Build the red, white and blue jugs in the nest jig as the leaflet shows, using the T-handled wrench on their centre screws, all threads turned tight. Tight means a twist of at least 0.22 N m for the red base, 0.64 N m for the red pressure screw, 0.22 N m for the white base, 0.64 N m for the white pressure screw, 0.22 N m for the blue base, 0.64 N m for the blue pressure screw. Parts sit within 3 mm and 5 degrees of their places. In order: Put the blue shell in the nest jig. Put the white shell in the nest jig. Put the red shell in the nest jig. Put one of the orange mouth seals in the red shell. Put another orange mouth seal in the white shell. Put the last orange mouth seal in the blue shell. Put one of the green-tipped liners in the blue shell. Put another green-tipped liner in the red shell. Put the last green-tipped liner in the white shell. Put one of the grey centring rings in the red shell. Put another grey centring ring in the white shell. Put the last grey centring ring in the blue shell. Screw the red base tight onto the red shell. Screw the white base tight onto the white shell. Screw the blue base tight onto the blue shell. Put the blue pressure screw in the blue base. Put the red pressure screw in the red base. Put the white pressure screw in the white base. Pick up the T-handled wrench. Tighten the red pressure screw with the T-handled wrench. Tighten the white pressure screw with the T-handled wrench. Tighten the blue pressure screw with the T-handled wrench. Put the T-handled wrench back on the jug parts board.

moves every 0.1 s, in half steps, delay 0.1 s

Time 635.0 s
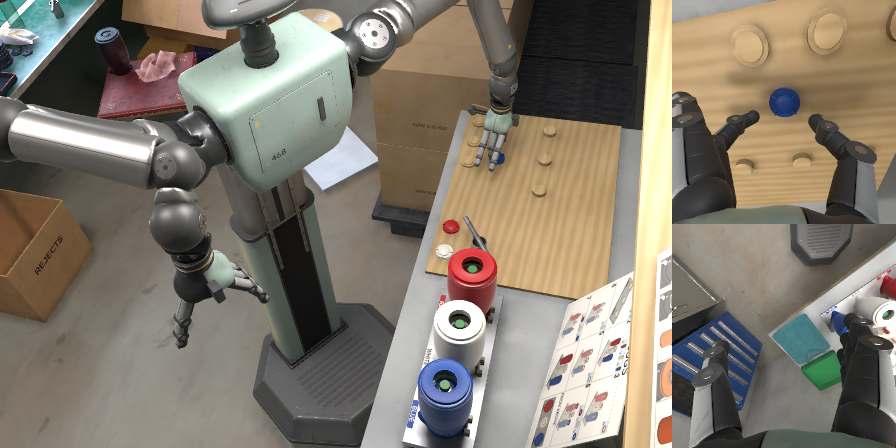C550 R427735400500600500578500562126t500425645i523574647m500574647r477574647e360656435 L580865615500600500551500586057t500539645i523402633m500463646r477397629e556720613

L495528503
L495538503
L496540501
L496530501
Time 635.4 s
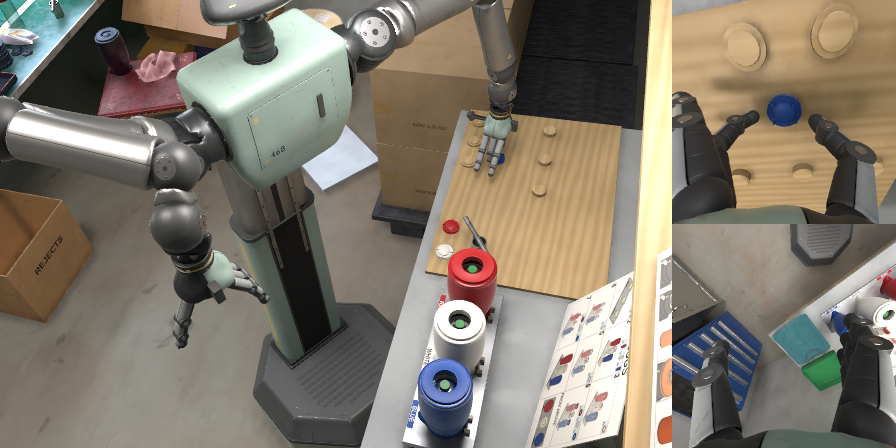C550 R427735400500600500578500562126t500425645i523574647m500574647r477574647e360654434 L579872616500600500551500586057t500539645i523402633m500463646r477397629e561726605

L497518501
L497506501
hold
hold
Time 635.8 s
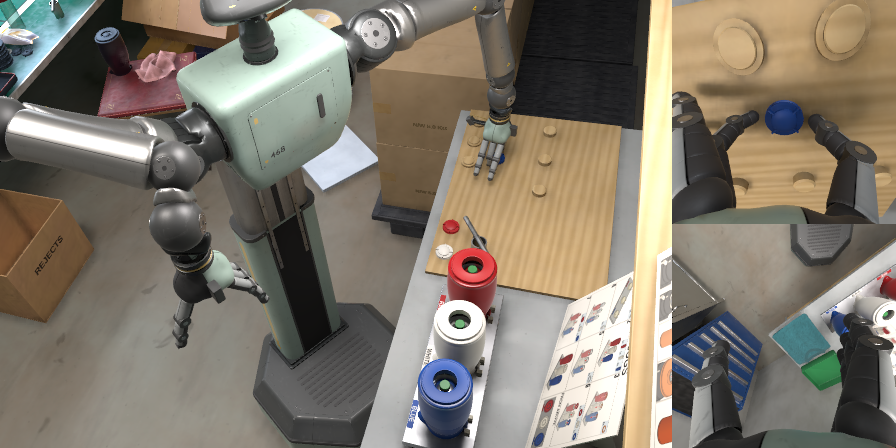C550 R427735400500600500578500562126t500425645i523574647m500574647r477574647e360654434 L579875616500600500551500586057t500538645i523402633m500463646r477397629e562729604

hold
hold
Lt500501500
hold
Lm500500501
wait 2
Lt500497500m500503500
L500500500500500500500t500493500m500507500
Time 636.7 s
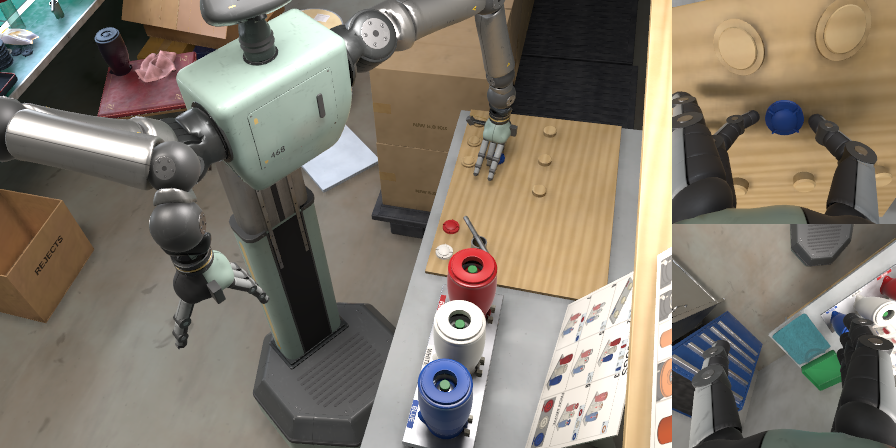C550 R427735400500600500578500562126t500425645i523574647m500574647r477574647e360654434 L579875616500600500550500586058t500539645i523402633m500463647r477397629e562729604

Lt500490500m500510500
L498500499t500488500m500512500
Lt500497499m500504499r500501501
Lt500494499i500498498m500509498r500504504
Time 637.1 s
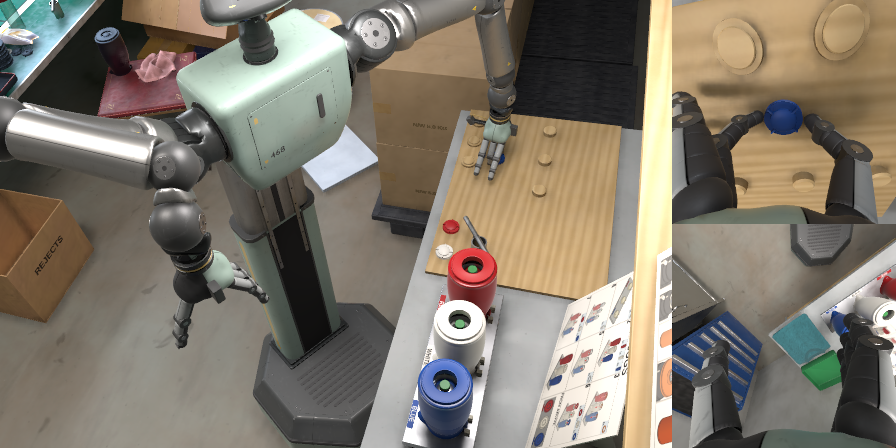C550 R427735400500600500578500562126t500425645i523574647m500574647r477574647e360654434 L580874616500600500550500586043t500531645i523402633m500471647r477397629e562729604

Lt500491498i500501501m500513497r500506505
Li500504503m500513497r500506505
Lt500490498i500505504r500506505
Li500505504m500512497r500506505
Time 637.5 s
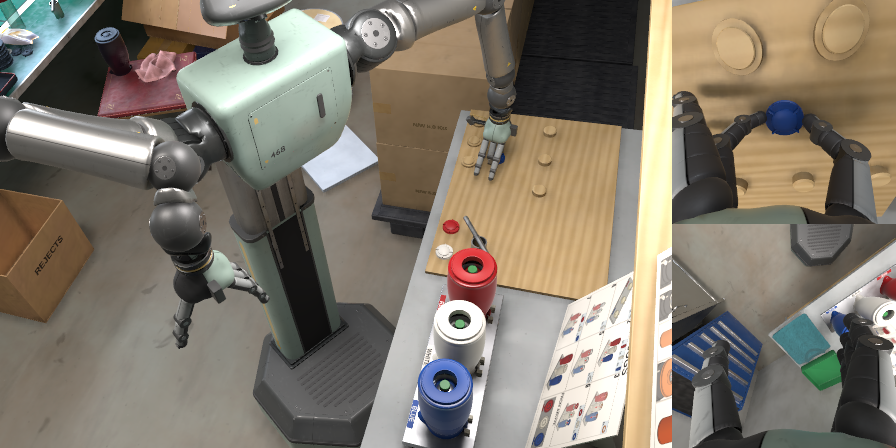C550 R427735400500600500578500562126t500425645i523574647m500574647r477574647e360654434 L580875616500600501550500586041t500531645i523405636m500473646r477403634e562729604

Li500505504r500507505
L497490497r500506504
L495480490
L494466473r500505503
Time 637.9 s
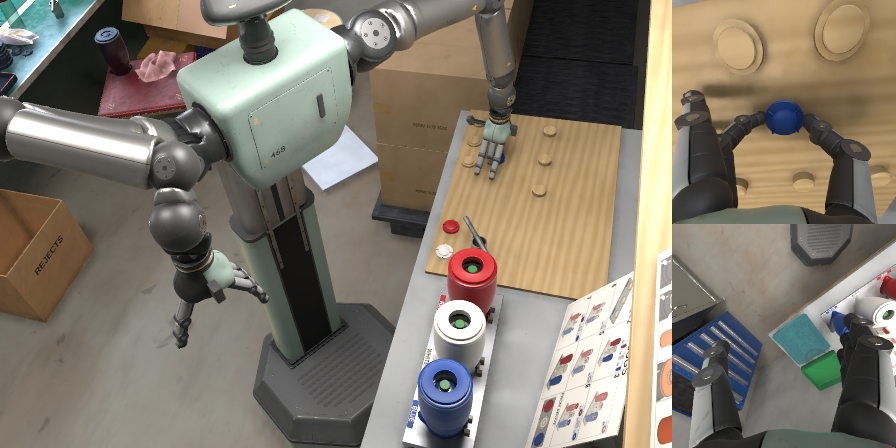C550 R427735400500600500578500562126t500425645i523574647m500574647r477574647e360654434 L579873615500600500550500586040t500530645i523411640m500472646r477410639e561727605

L491458449
Re500500500 L489448421r500505503e482456524
L485440401500502500500
L483434394
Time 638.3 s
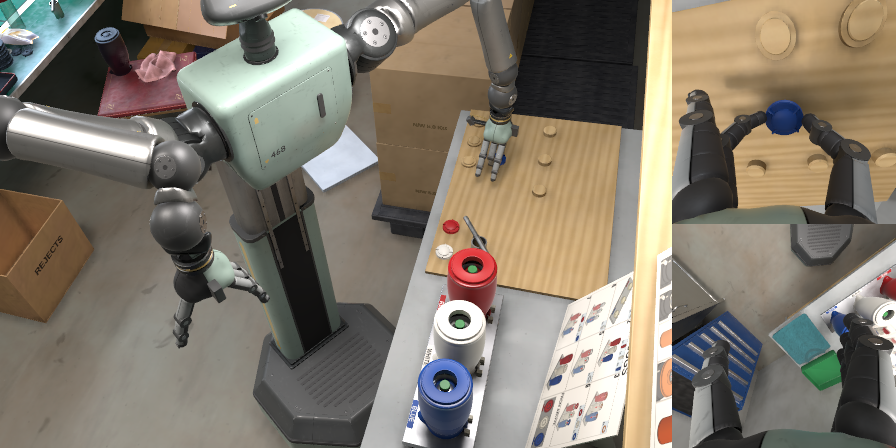C550 R427735400500600500578500562126t500425645i523574647m500574647r477574647e360654434 L578864602500600500551500586040t500530645i523412641m500472646r477415642e557717611

L485434388
L484436392500502500500
L482438391
L482438391499502502500
